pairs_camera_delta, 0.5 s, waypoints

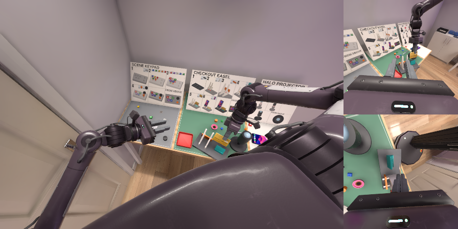R 293 127 733, -25 80 55, -43 41 -80, 0. L -29 46 586, 84 -15 53, 47 69 -55, 25. Base. Head -28 54. Camera 842, 0 -58 -81

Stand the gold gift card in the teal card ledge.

R: position x=+17 y=+53 z=+49 rotation rx=+0.8 ry=+7.5 rz=-0.5 | L: position x=+0 y=+0 z=+0 rotation rx=+0.1 ry=-0.3 rz=-0.4 | base forward=+0 left=+0 turn_left=+0.0
